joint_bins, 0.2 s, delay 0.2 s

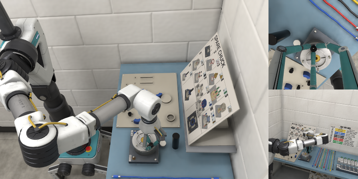R joints 107 56 -118 111 93 -73 -132, 547 -304 86, 0 0 -100, -100 -7 0, 17, tips 0 -14 200, 14 8 200, -13 8 200. Torso joints 411. Base. Camera 591 -821 1073, -10 64 -76, 99 5 -9

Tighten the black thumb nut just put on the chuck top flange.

131 127 124 128 129 130 199 1 128 133 127 122 125 125 134 124 126 128 128 128 128
